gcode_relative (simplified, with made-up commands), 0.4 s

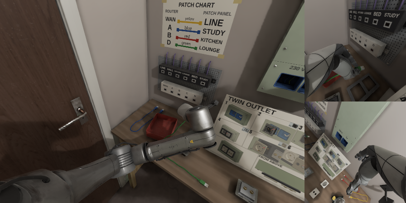R 446 -483 1328, 0 0 -100, 100 0 0, 104, tips 9 -10 133, 25 112 135, 7 113 135, -11 113 131. L 696 1 948, 52 -32 -79, -55 -84 -3, 1, tips 16 -38 134, 17 -61 135, 7 -49 67, -11 -47 60. Base. Head 19 37. Camera 137 26 1430, 76 26 -60, 32 -95 0

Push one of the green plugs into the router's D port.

T2 G91 G1 X55.2 Y15.4 Z13.2 A-0.2 B0.1 C14.2 S0.3
